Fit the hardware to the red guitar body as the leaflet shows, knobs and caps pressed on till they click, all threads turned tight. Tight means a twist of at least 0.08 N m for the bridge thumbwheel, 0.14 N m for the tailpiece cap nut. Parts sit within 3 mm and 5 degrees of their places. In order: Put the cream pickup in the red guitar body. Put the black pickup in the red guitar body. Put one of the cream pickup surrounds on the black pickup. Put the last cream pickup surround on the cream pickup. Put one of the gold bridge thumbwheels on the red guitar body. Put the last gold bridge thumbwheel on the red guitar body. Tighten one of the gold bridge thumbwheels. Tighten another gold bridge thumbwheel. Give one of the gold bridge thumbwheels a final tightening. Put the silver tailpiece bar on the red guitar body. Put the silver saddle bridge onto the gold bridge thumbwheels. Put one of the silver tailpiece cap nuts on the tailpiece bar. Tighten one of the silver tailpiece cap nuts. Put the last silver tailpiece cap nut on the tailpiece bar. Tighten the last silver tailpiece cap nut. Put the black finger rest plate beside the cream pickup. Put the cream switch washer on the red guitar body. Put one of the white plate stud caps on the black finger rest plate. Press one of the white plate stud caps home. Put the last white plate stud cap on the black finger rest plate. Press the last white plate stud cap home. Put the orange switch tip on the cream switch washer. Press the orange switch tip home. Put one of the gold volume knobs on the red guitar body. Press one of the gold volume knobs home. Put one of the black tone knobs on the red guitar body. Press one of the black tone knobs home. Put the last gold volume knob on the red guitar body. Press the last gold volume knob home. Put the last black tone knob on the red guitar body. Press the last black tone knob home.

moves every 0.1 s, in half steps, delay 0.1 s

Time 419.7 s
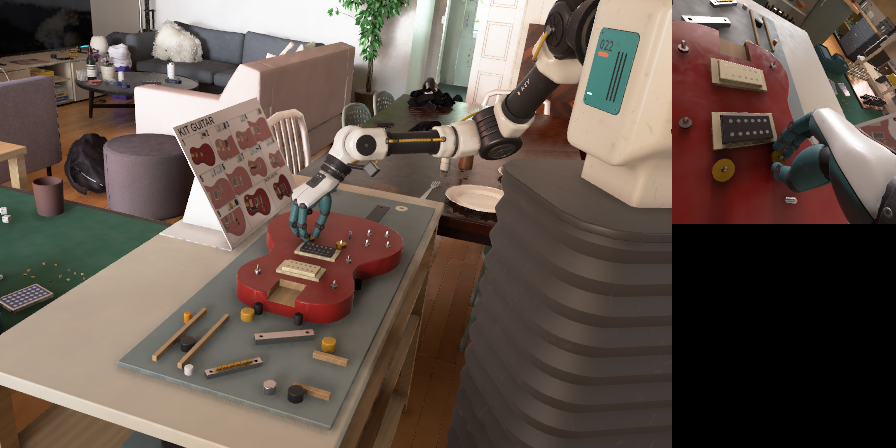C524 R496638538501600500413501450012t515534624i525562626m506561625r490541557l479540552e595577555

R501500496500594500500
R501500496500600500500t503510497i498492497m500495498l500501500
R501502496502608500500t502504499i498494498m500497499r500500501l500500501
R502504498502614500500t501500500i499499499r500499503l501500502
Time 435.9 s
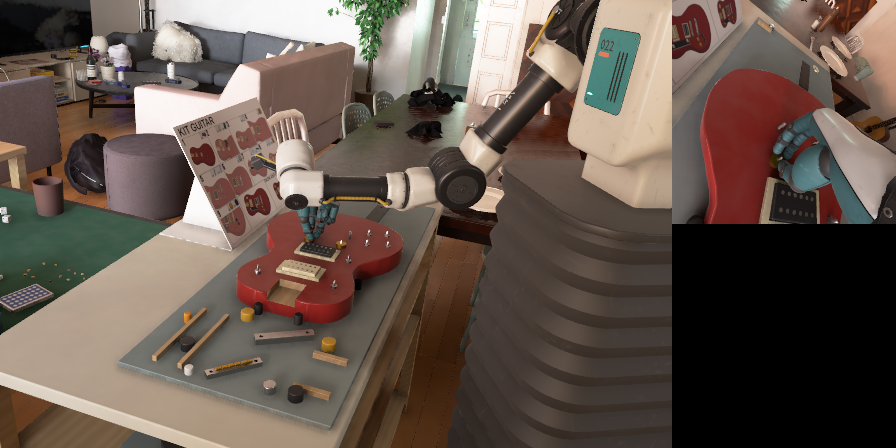C524 R496638537500600501548500588005t510539621i524558623m506560624r490542558l478541553e564588507

R500498498498482500500t505483503i500507501
R500492498500486500500t502491501m500502500r500500502l500499504
R500482498500482500500t500495501r500500502l500500502
R501478496500474500500t499496501
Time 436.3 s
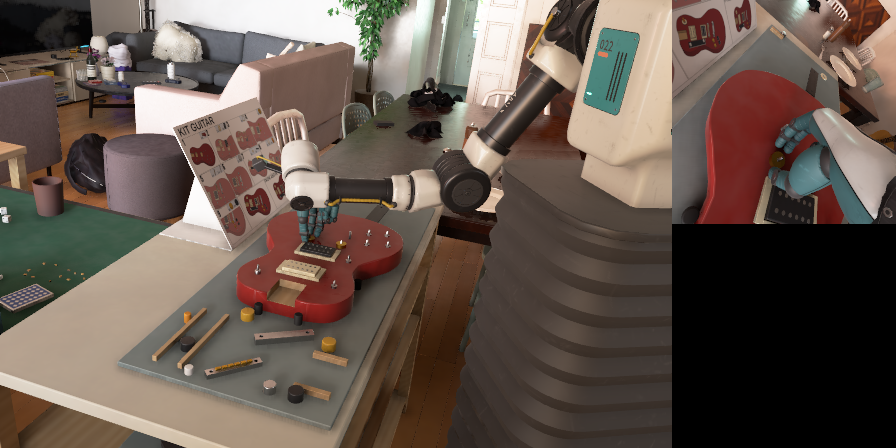C524 R496638537500600500538500593029t516526624i523569625m507569625r490541563l479539559e567590507

R504468497500460500500t499500500i500499500r500500502
R504460499500446500500t499502500
R506462499502436500500r500499501
R508472497500430500500r500499501
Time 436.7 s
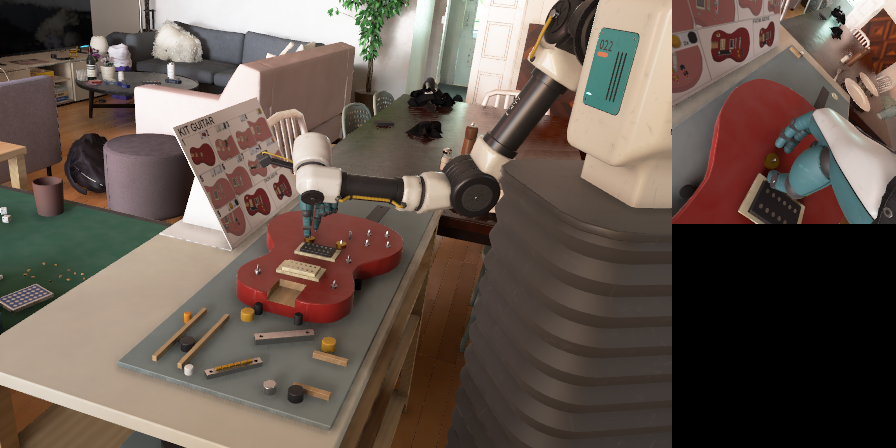C524 R496633537500600500513500599031t515523625i523569625m507569625r490541565l479539560e573592509

R511484494500428500500
R513490494500426500500
R514494496500426500500
R513496494500428500500
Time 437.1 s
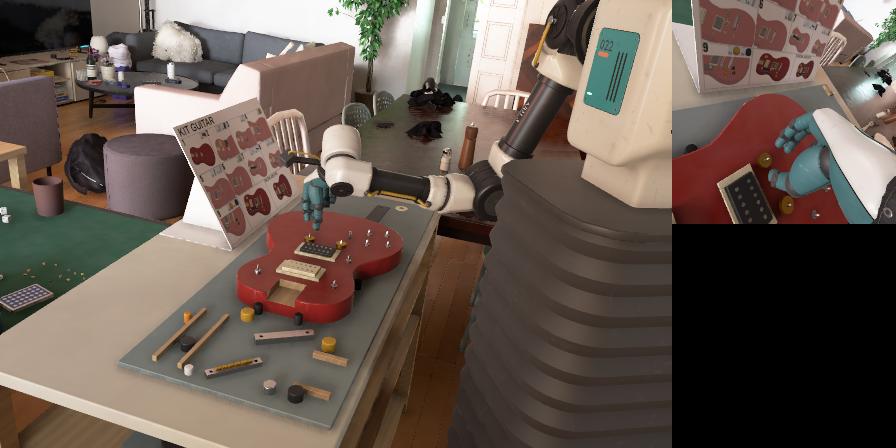C524 R498629537500600500465500594029t515524625i523568625m507569625r490540566l479539560e586596515

R513496494500428502500
R513498494500428502500
R515498494500428500500
R515498494500430500500
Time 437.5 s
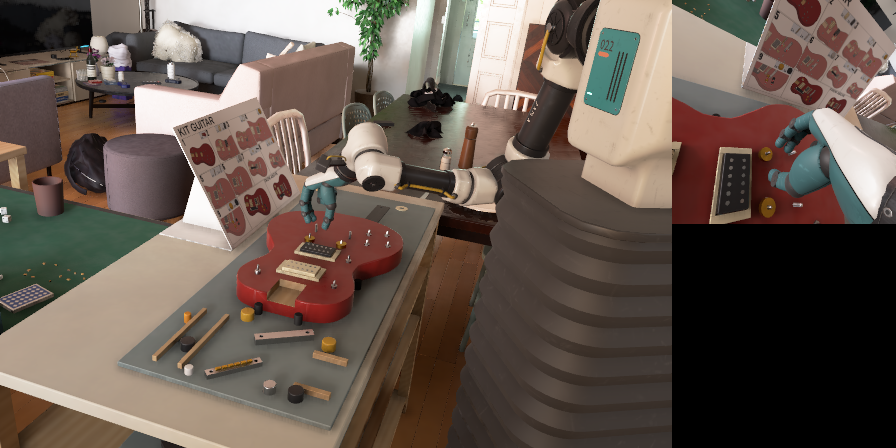C524 R500629536500600501424499565029t515524625i523568625m507569625r490540566l479539560e599594527

R513498494498430500500
R514498496498428500500
R512498496498426498500
R511498494500428498500
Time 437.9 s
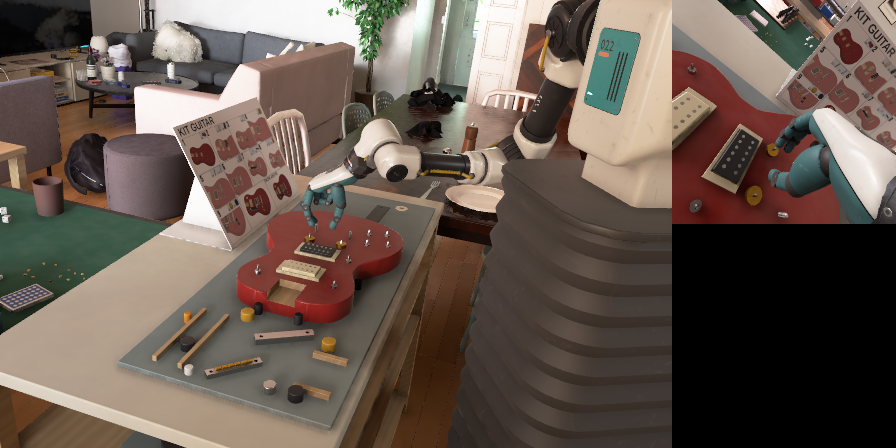C524 R503629535500600501402499521029t515524625i523568625m507569625r490540566l479539560e606586545

R511496494500430500500
R513496494498428500500
R514498496498428500500
R512498496500428498500
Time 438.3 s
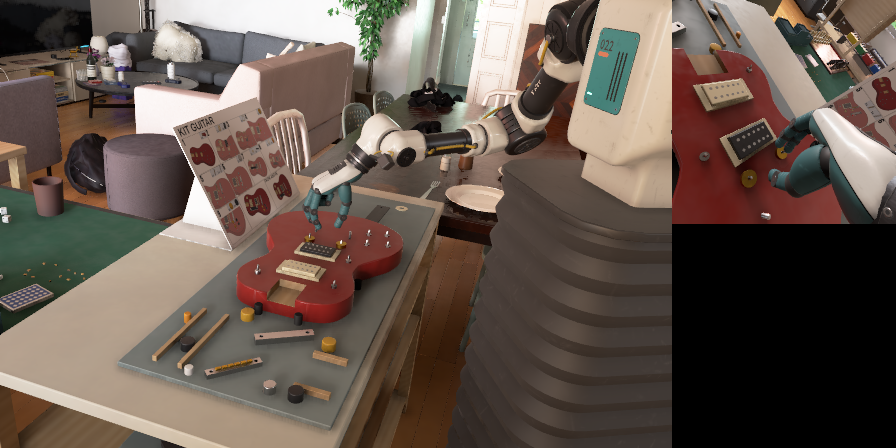C524 R506629534500600501404500472029t515524625i523568625m507569625r490540566l479539560e606571562

R510498497500430498500
R510496497500428498500
R512498496500428498500
R512496496500428500500
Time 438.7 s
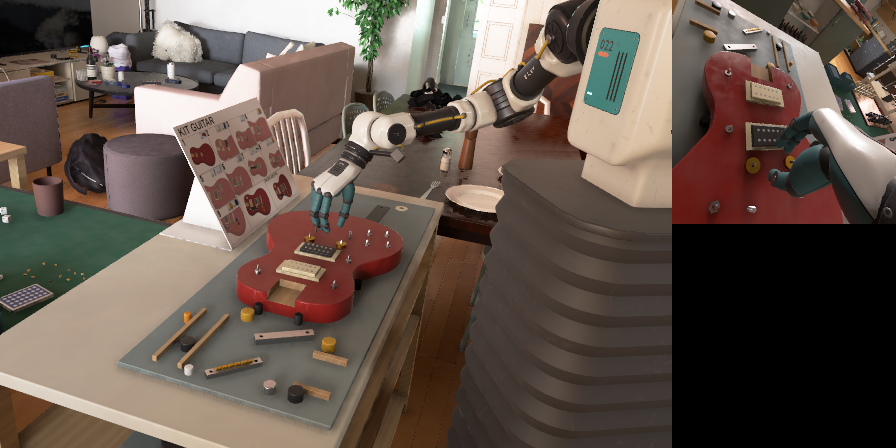C524 R508629533500600501429501430029t515524625i523568625m507569625r490540566l479539560e599561569

R511496494498428500500
R511496494498428498500
R511496494500428498500
R511498494500428498500
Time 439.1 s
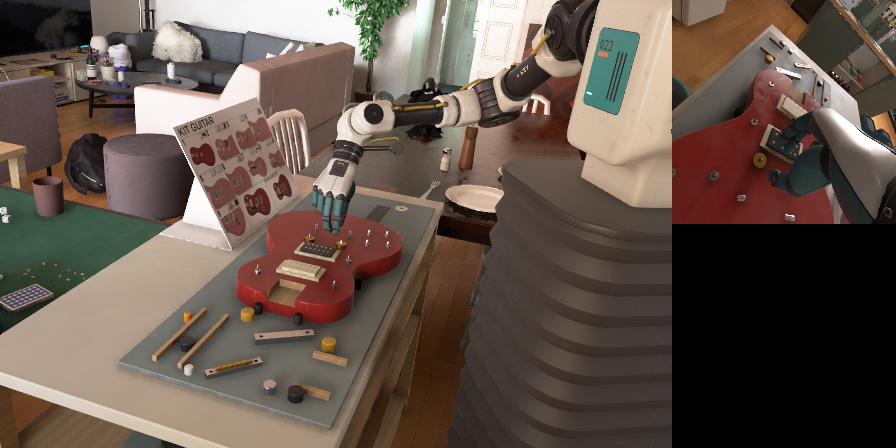C524 R511629532499600500470500405029t515524625i523568625m507569625r490540566l479539560e592563567

R511500494500432498500
R511502494502440498500
R510506497502454498500
R506510497502470498500
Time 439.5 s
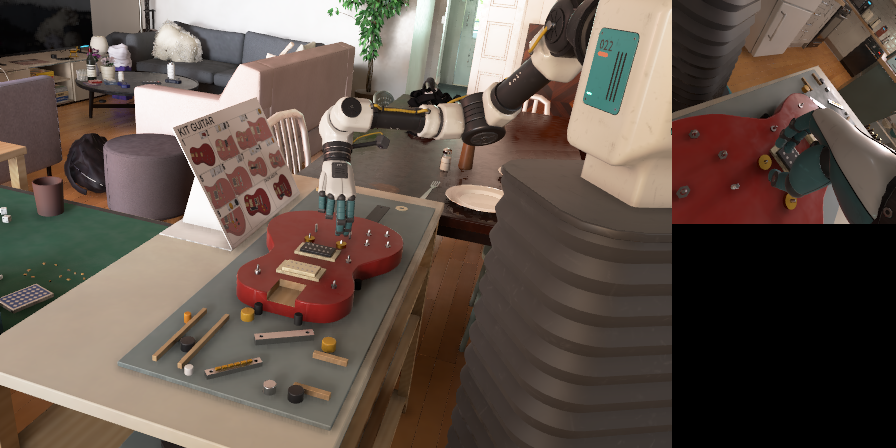C524 R513629532499600500516500401029t515524625i523568625m507569625r490540566l479539560e584571558

R504508499500486500500
hold
R502498500
R502498498502500500500
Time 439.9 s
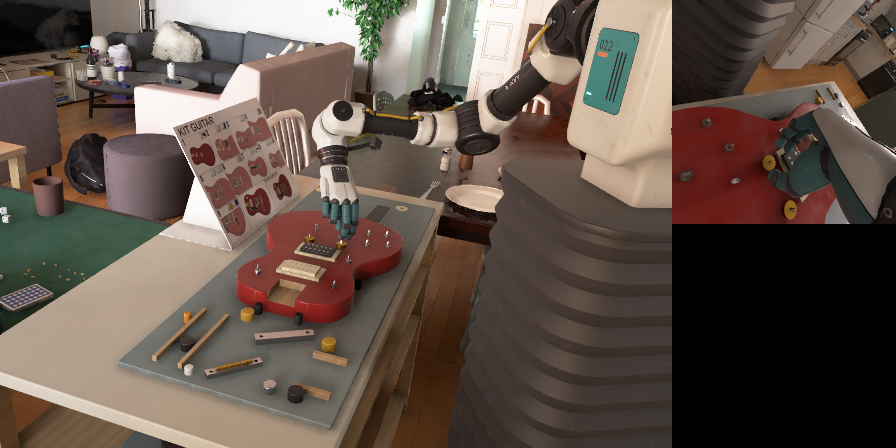C524 R514631532499600500529500404029t515524625i523568625m507569625r490540566l479539560e582574554

hold
hold
R500496498500488498500t500501500i500499500m500499500
R500500498500476498500
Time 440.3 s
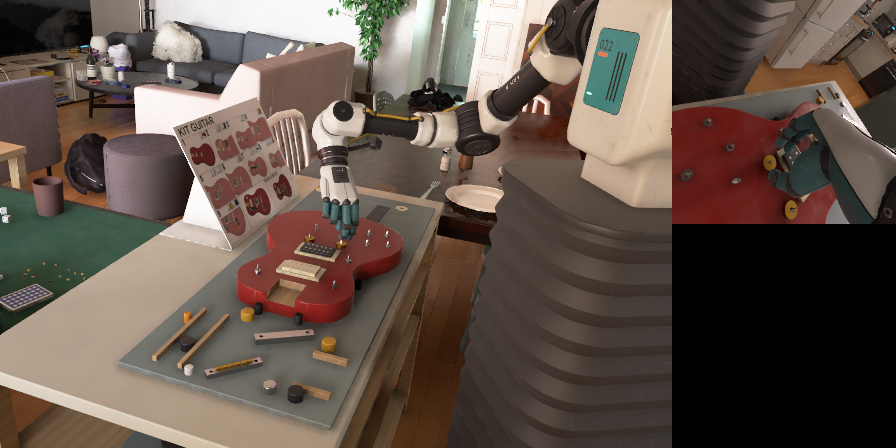C524 R514631532500600500529501404029t515524625i523568625m507569625r490540566l479539560e582575554

R500510498500466498500
R500522500500462500500
R500528500500472500500
R502528498
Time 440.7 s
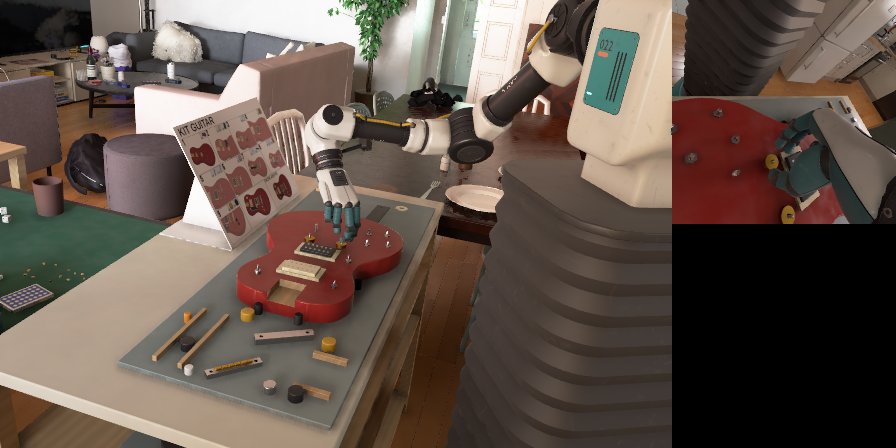C524 R514634532500600500548500412028t515525625i523568625m506568625r490540566l479539560e577578547

R502518498
hold
hold
R502498498
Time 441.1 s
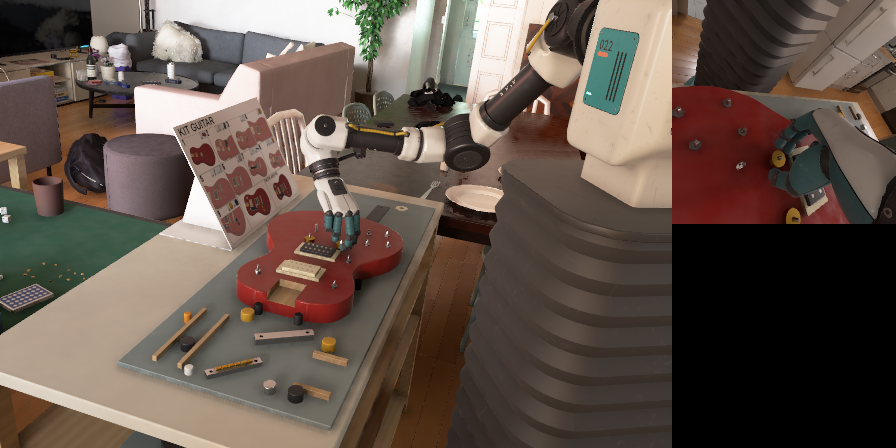C524 R513638532500600500553500415027t515525625i523568625m507568625r490540566l479539560e575580543

hold
Rt500506500i500495500m500496501
hold
Rt500506500i500495500m500495500
Ri500495500m500494500
Rt500501500i500499500m500494500
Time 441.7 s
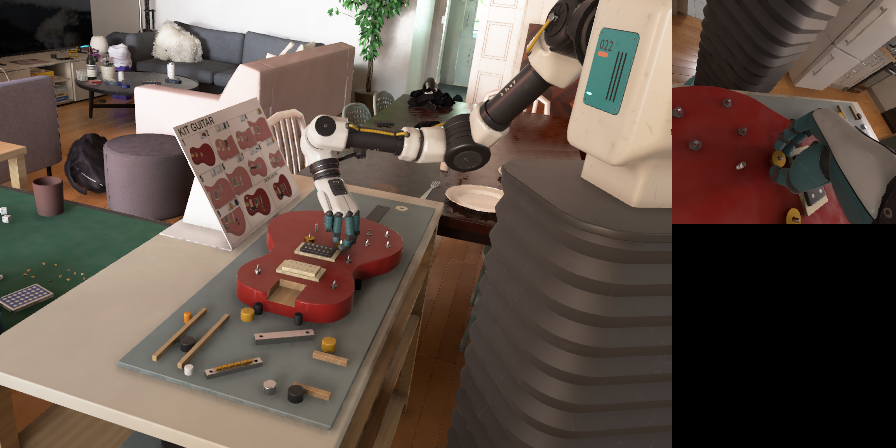C524 R514638532500600500552500415018t515530625i524563626m507563626r490540566l479539560e575580543

Rt500505498i500498499m500499499
Rt501512496i499495498m499497497r500500498l500500498
Rt502518494i499492497m499494496r500500497
R502496498500512500500t502514496i499493498m500494498l501500497
R502496498500530500500r500500497
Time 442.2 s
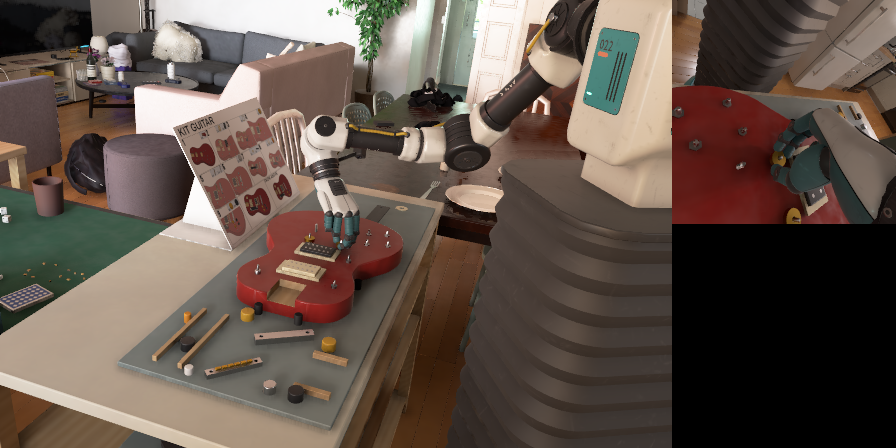C524 R513638532500600500552500415015t514532624i524562625m506561625r490540564l479539558e575580543

R502498500502558500500r500500497l501501497
R504498499502588502500t502515496r500500497
R504496499500608502500i498492497m499494497r500500497l500500498
R504496499498612502500t503517495i498491497m499493497r500500497l500500498
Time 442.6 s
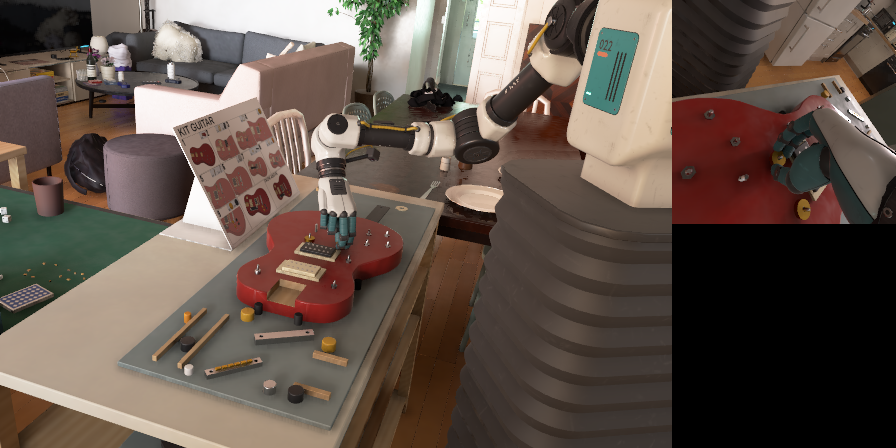C524 R513638532501600501519501402014t514532624i524562625m507561625r491540561l479540555e583577552

R504498499498606502500t504518494m499492496l500500498
R502498498500596502500r499501498l500501498
R501498496500586500500i499490497
R501498496500582500500t504516495l500501499
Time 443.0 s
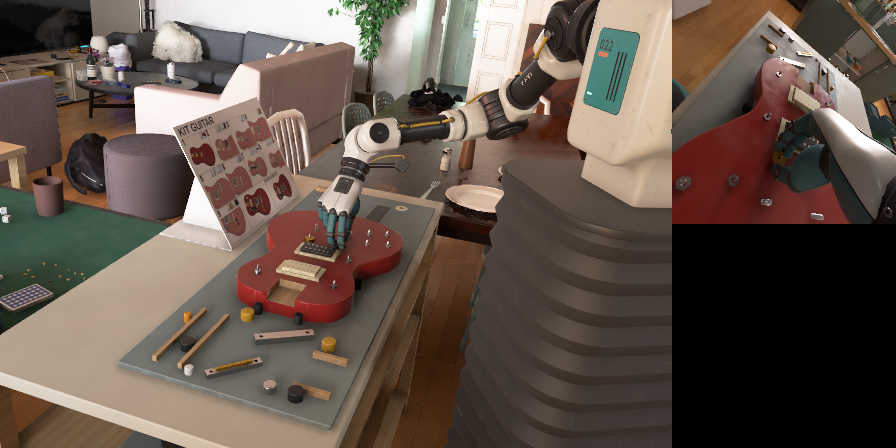C524 R514638532501600501450501413014t514533624i524562625m506561625r490540558l479540552e599567565

R501498496500582502500r500501499l500501499
R501498496500582502500
R501498494500586502500
R501498494502592502500r500502499
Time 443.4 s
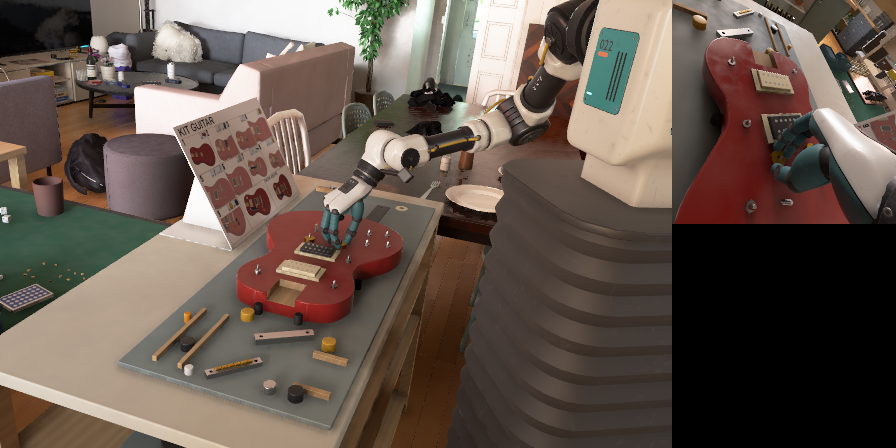C524 R514638532501600500412501453013t514533624i524562625m506561625r490541557l478542551e610570562

R501498494502600502500
R499498496502608502500
R499498496502614502500
R499498494502618500500
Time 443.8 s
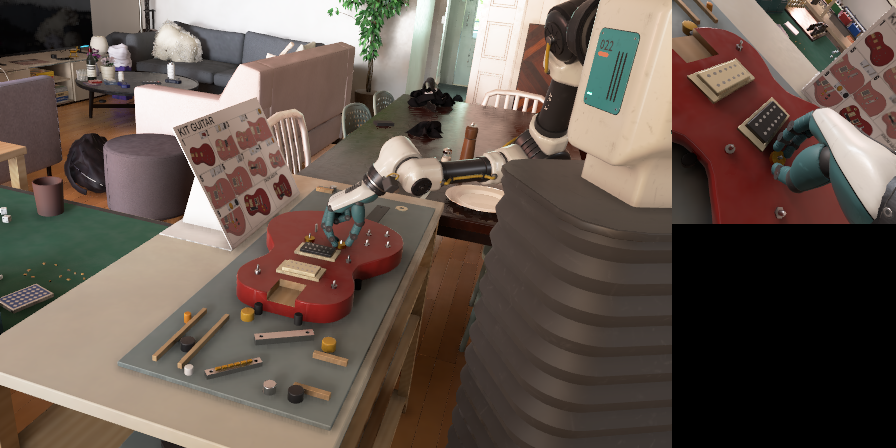C524 R514638532500600500401501517013t514533624i524562625m506561625r490543556l478542551e617586543

R499500494502620500500
R497500496502620500500t503512496i498491497m500495498
R497500496502620498500t503506498i498494498m501498499r500499501l500499501
R497500496502620498500t503506499r500499503l500499502
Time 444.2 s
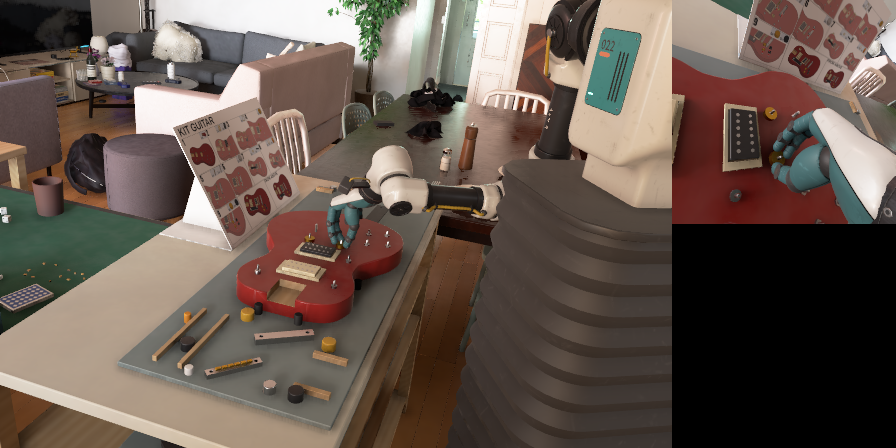C524 R514638532500600499444500583012t514534624i524562625m506560624r490543556l478542551e609597517

R497500496502616498500
R497498496502594498500m500498500r500499503l501499503
R497498496502564498500t503509498
R499498496502534500500
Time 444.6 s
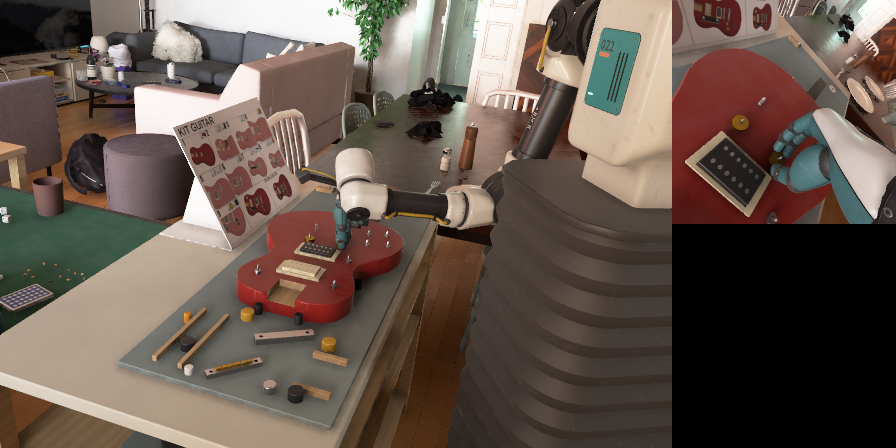C524 R514638531500600500515500599014t514532625i523562625m506561625r490542559l478541554e590598507

Rt503510497m500496499l500500499
hold
R500500498500500498500
Rt503506498m500498499
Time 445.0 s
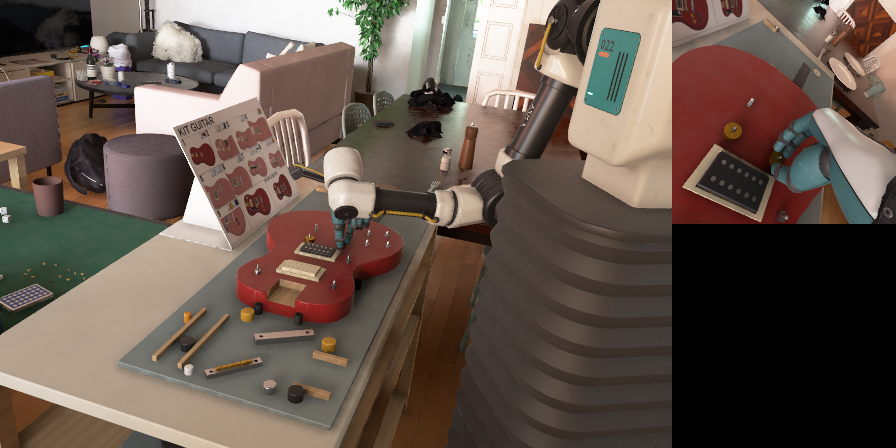C524 R514638531500600500529500596013t514533624i523562625m506561625r490541560l478540554e587597506

Rl500500501
R498500498500496500500t501503499i500497499m500499499
R498498498500490500500t500501500i500501500m500500501l500500499
R499496496500470500500t500498500i500503500m500503500l500500499
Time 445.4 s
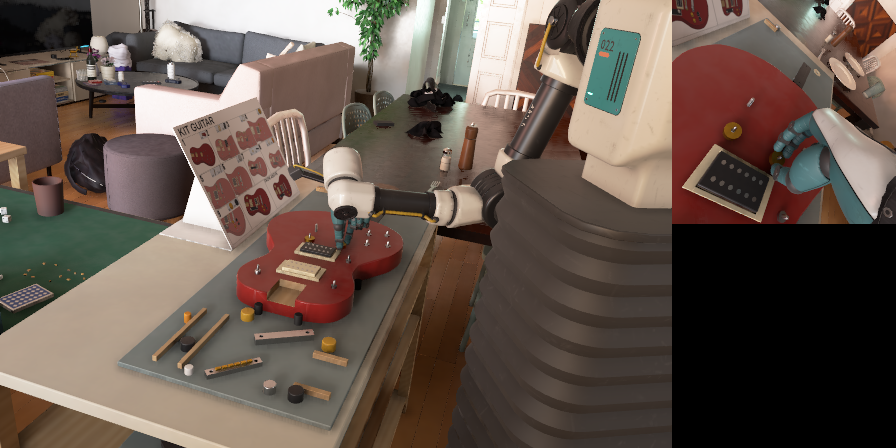C524 R514638531500600500529500596015t515532624i524562625m506561625r490541560l478540554e587597506

R499492496500442500500t500497500i500504500m500505500
R500490498500412500500t500494500i500506500m500506500r500500502l500500502
R502490500500390500500i500504500m500505500r500499503
R504494499500378500500t501497500i500501500m500502500r500498503
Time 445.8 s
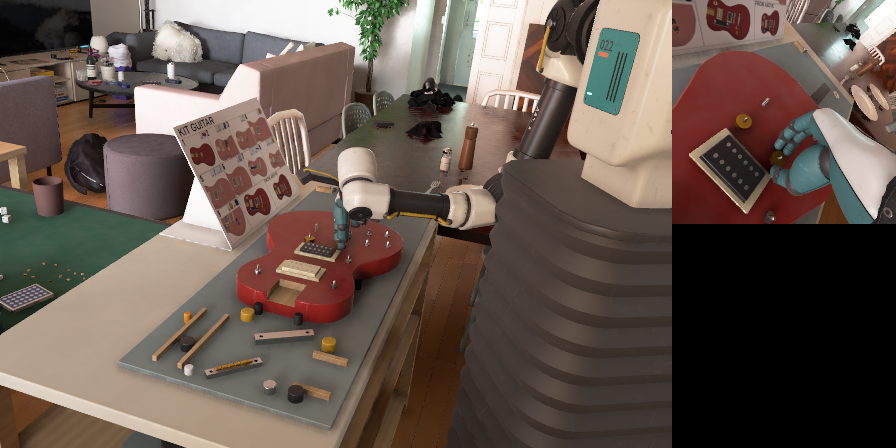C524 R513637531500600500493500600023t514528624i524567625m506566625r490541561l478540554e595598508

R504496499500374500500r500499503l500500502
R502496500500372500500
R500496500500372502500
R500496498498376502500r500501502l501500502
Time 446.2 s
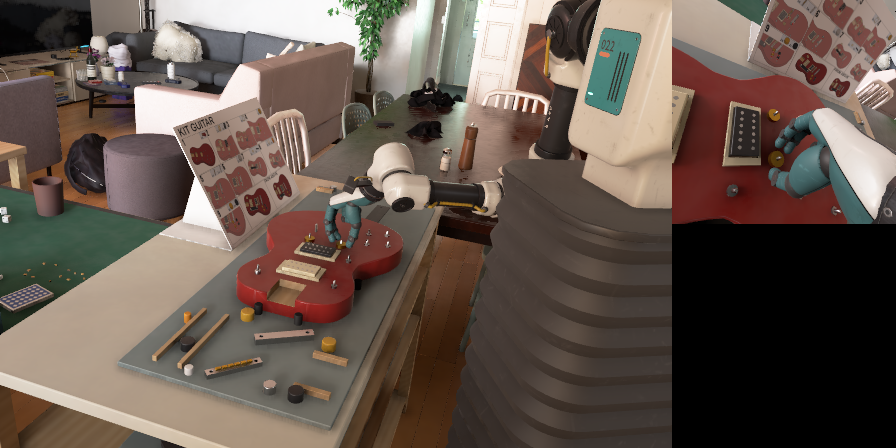C524 R514637532501600501421501561027t515526624i524568625m506568625r490540564l478540557e613595525

R500496498498382500500l501499503
R499496496498392500500l500500501
R500496498498404500500l500500501
R498496498498414498500
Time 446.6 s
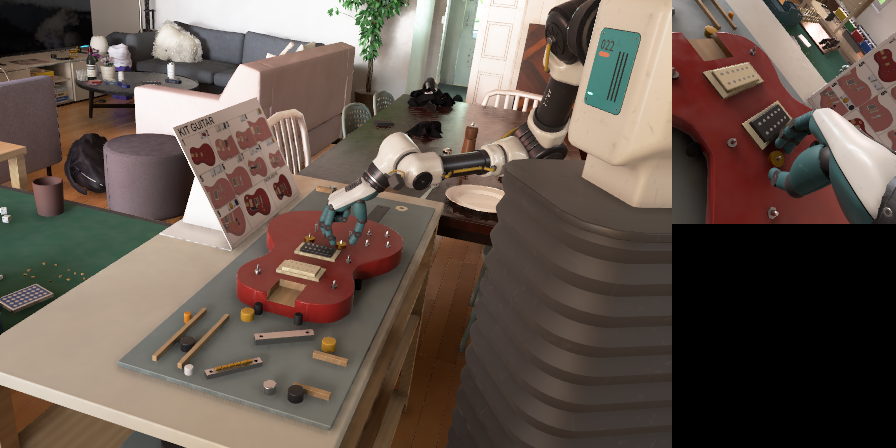C524 R514637532500600501401500485027t515526624i524568625m506568625r490541566l479539559e615578554

R498496500498418498500
R496498501498420498500
R498498500500420498500
R498496500500420500500
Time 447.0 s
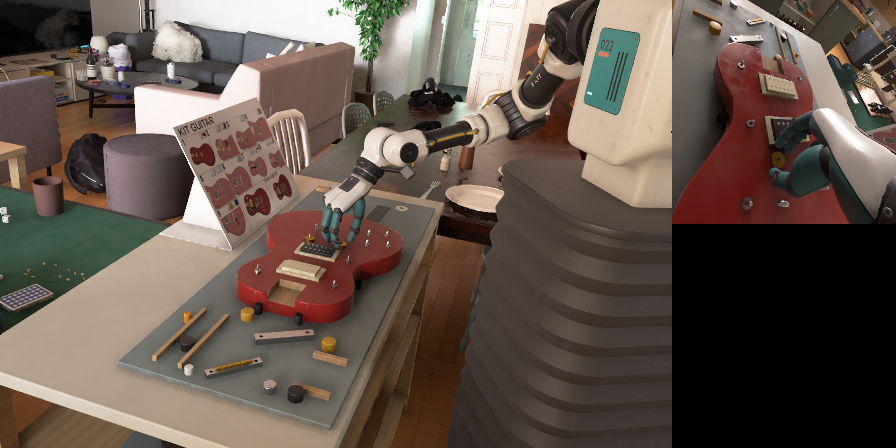C524 R514637532500600501425501434027t515526624i524568625m506568625r490541566l479539560e606566566

R498494498498412500500
R498494498498404498500
R497498496498396498500
R498502498500388498500
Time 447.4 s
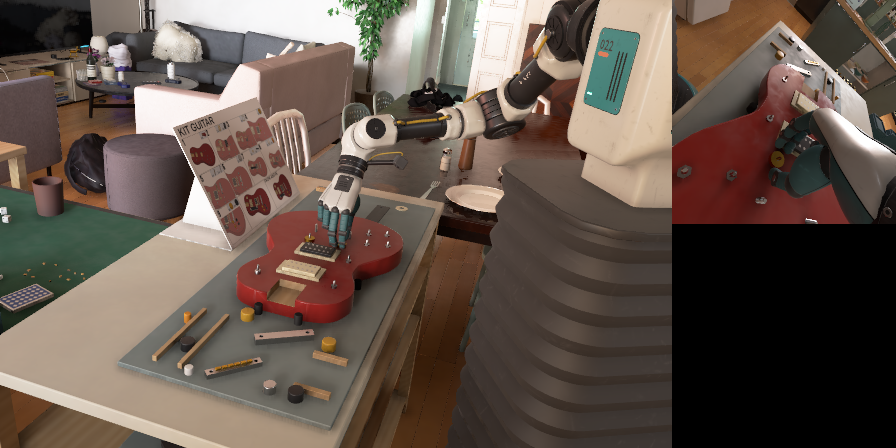C524 R514637532499600501474501404027t515526624i524568625m506568625r490541566l479539560e594568563

R499502496499394496500
R499500496499416496500
R501500496501442496500
R502500498502470498500
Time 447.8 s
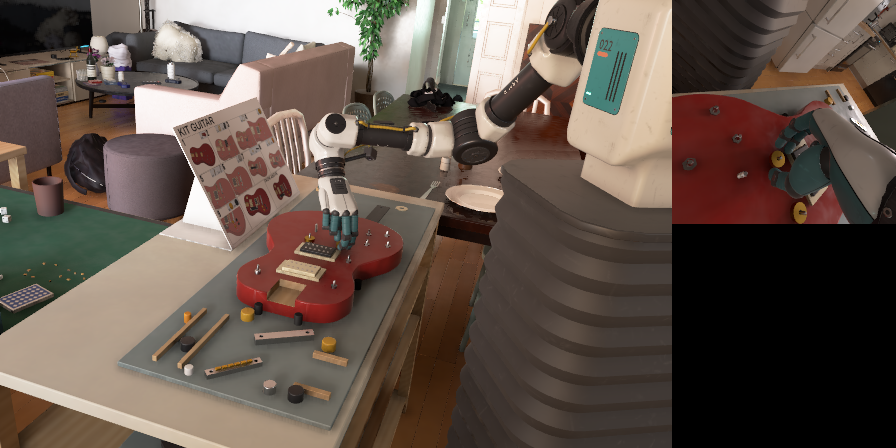C524 R513638532499600500541500409027t515526624i524568625m506568625r490541566l479539560e578579547

Rm500501501
hold
Rm500502501
Rt500503500i500496500m500498501
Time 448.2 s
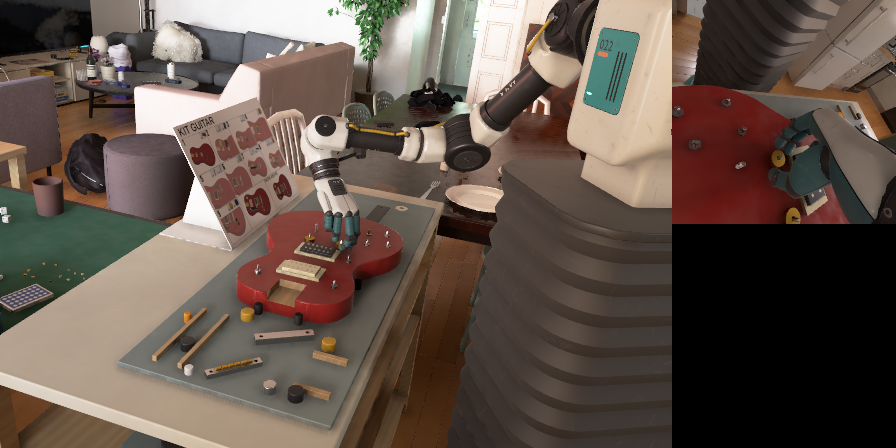C524 R513638532500600500552500415027t515526624i524568625m506567625r490541566l479539560e575580543

Rt500505500i500495500m500496500
Ri500495500m500495500
Rt500504500i500495500m500495500
R502496500t500499500i500495500m500495500
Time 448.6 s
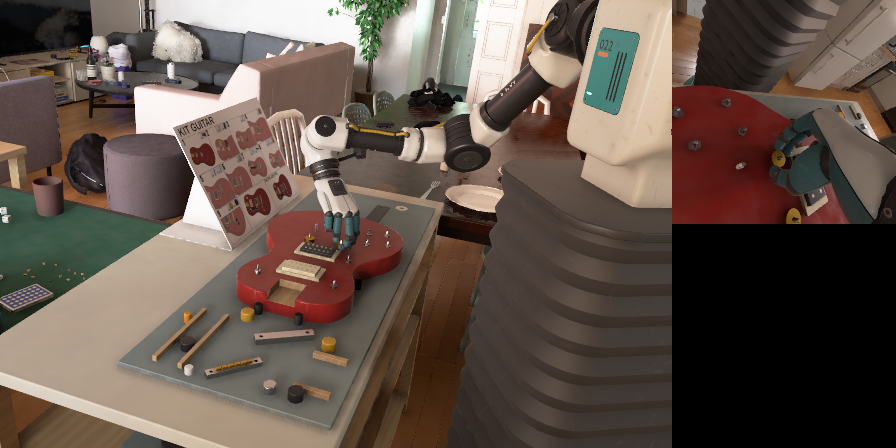C524 R513638532500600500552500415019t515529624i524563625m506563625r490541566l479539560e575580543

Ri500499500m500498500
Rt500506499i499497499m500498499r500500499
Rt501513496i499494497m500495497r500500497l500500498
Rt502518495i498491497m499492496l501500497
R502496500500516500500t502516495r500500497
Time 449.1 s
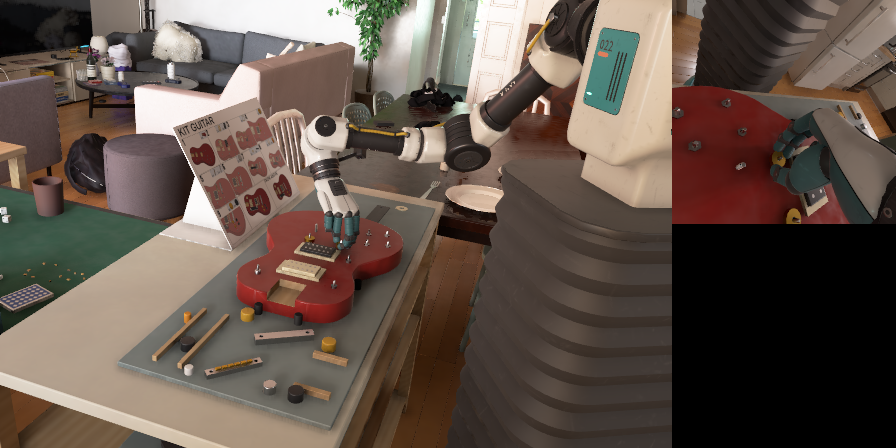C524 R513638532500600500552500415015t515531624i524562625m506560625r490541564l478540558e575580543

R502496500500538500500i498490497r500500497l501501498
R502498500500568500500l500500498
R502498500500596502500r500500497l500500498
R504498499500610502500
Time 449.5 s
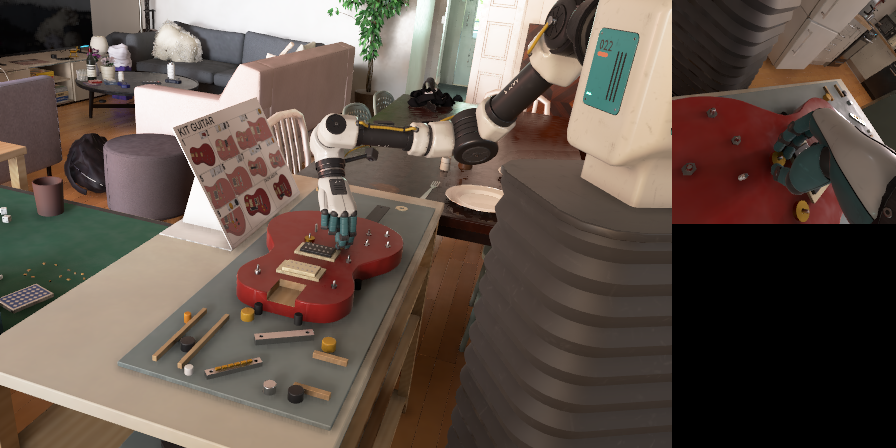C524 R513638532501600500523500403014t515532624i523562626m506560625r491541561l479540555e580578549

R504498499500612502500r499500497l500501498
R502498500500604500500
R502498498500594500500
R502498498500584502500r500501498l500501498
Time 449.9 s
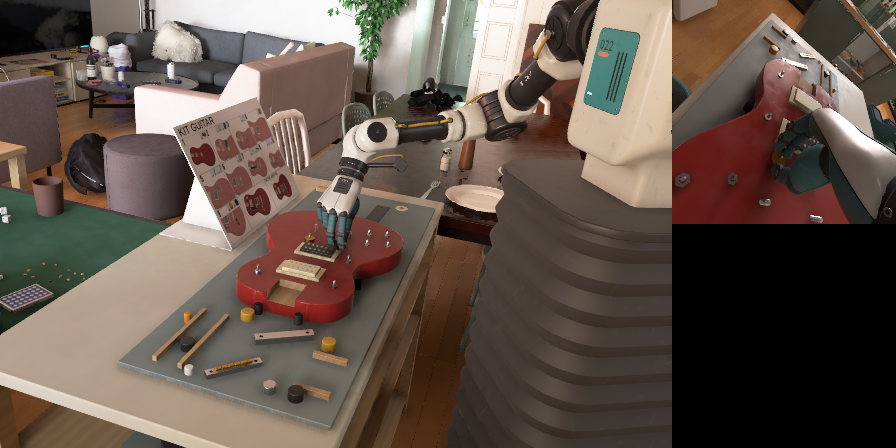C524 R514638532501600501452501412013t514533624i523562626m505560625r490540558l478541553e597568564

R504498497500582502500
R503498495500582502500
R501500496500582502500r500501499
R501500496500588502500t502508498i499492497m500494497r500502499
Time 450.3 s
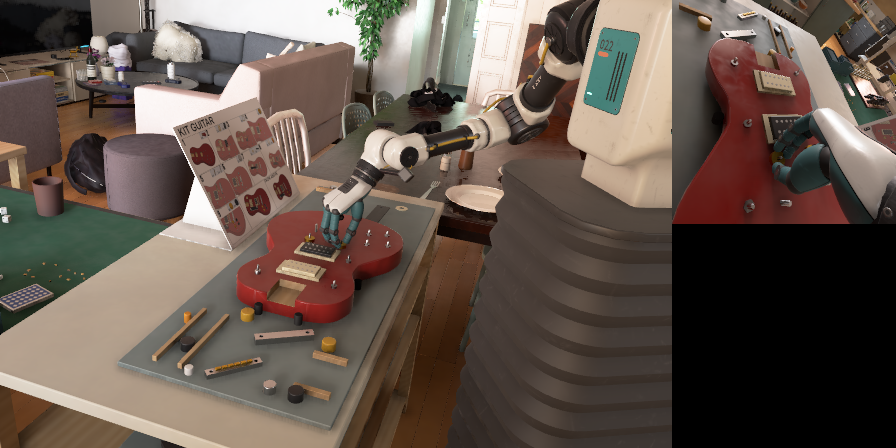C524 R514637532501600500413501451009t514536623i523560625m505559625r490541557l478542551e608569564

R504504497500594500500t501502500i500498499m501497499r500501501l501500501
R504504497500602500500t501503499i500498499
R503504495502612500500t502505499i500498500
R501504496502618500500t502506498i499497499m500495498
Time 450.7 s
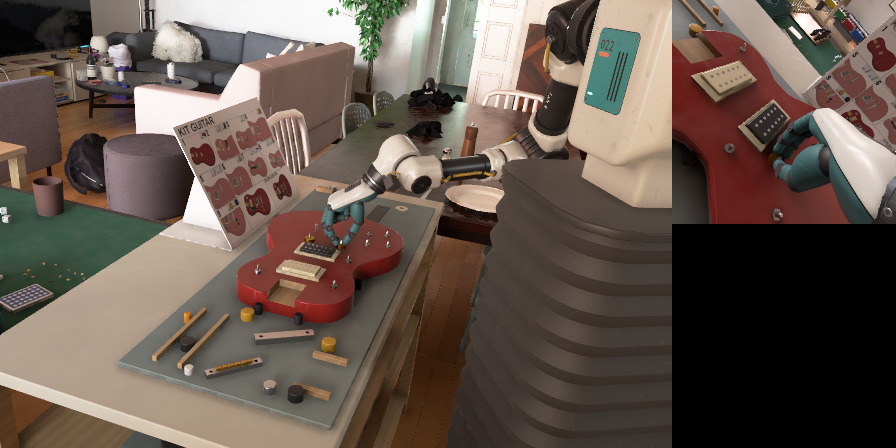C524 R514637532500600499401500513006t514538622i523558624m506559625r490542557l479542552e616582548

R501504494502618500500
R501504494502620498500t502508497i499496499m499494497
R499504494500620498500
R499504494500620498500t502509497i500495499m499493497r500500499l500500499
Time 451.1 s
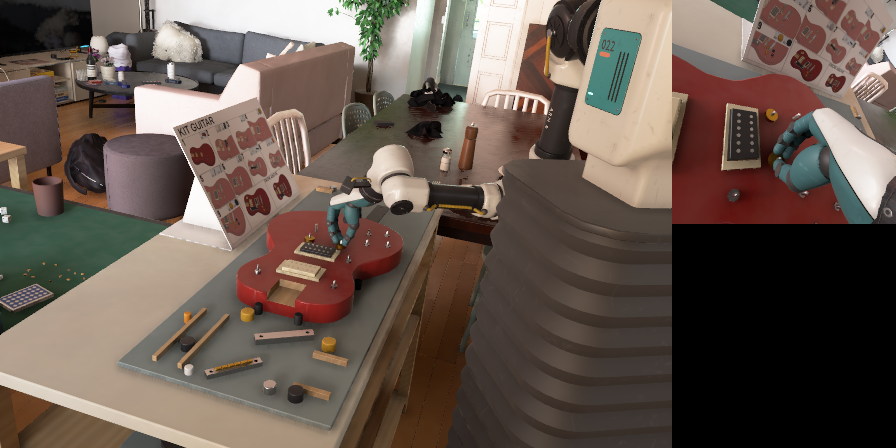C524 R514637532500600500440500580006t514538622i523557624m506559625r490542557l479542552e611596520

R499506494500620498500
R499504494500608498500r500501499
R499504494500584498500
R499504494500556498500
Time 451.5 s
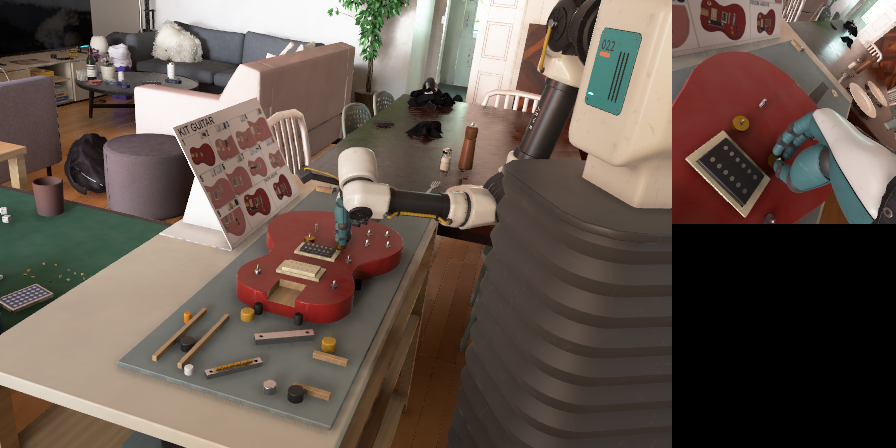C524 R514637532499600500511500599005t513537623i523556624m506559624r490543556l478542551e593598507

R499504494500528498500
hold
hold
R499504494498494498500
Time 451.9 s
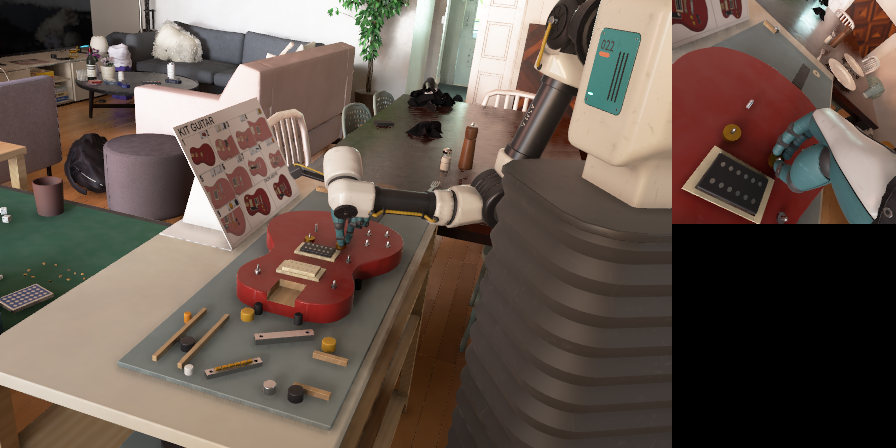C524 R514637532500600501529499596005t513537623i523556624m506559625r490543556l478542551e586597506

R499504494498484498500t503506498i499500499m500497498r500499501l500500501
R499500494498458500500t502496501i500506501m501503500r500498503
R499496494500430500500t501489502i501511502m501508501r500498505l501497505
R499494496500400500500t501487502i501511502m501509501r500498508l501498506
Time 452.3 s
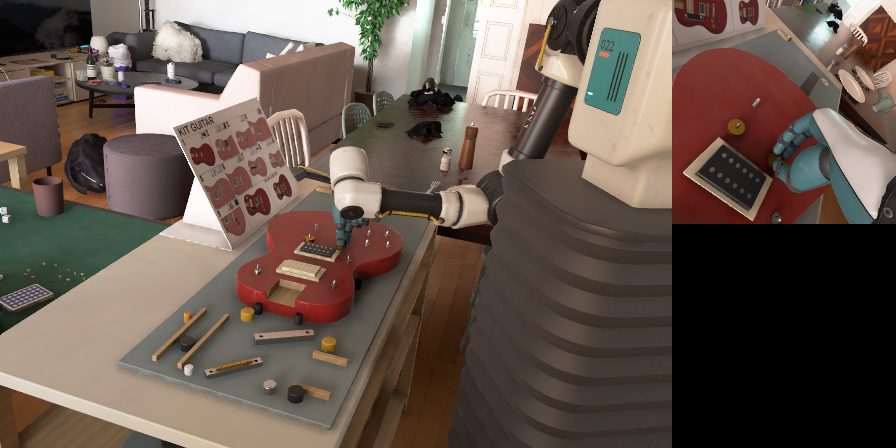C524 R514637532500600500511500599008t515537623i523559624m506561624r490541558l478541553e589597506

R502494498500382498500t500489502
R502494500500374500500t500496500i500502500m500502500l500500503
R502496500500374500500
R502496498498372502500t500501500
